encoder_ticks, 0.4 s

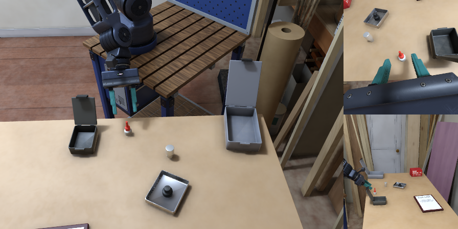R joints 16 30 66 142 29 -29 130, 552 330 73, 46 60 -66, 79 -61 0, 50. Camera 926 868 718, -51 -47 -72, -68 74 0
2225,2388,2794,3667,2376,1719,3527,50

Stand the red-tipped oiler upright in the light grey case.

2151,2466,2732,3637,2371,1661,3499,56
